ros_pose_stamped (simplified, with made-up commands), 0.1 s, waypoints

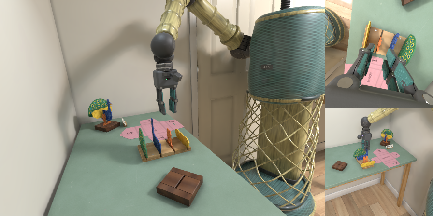R 839 -77 178, -1 0 -100, 95 -32 -1, 30. Camera 1228 439 373, -55 -78 -29, -80 59 -8
pose: {position: {x: 0.8391, y: -0.0768, z: 0.1777}, orientation: {x: -0.811, y: -0.585, z: 0.002, w: 0.002}}
gripper: {position: 0.0303}

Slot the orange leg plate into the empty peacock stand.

pose: {position: {x: 0.8397, y: -0.0774, z: 0.1093}, orientation: {x: -0.812, y: -0.583, z: 0.002, w: -0.001}}
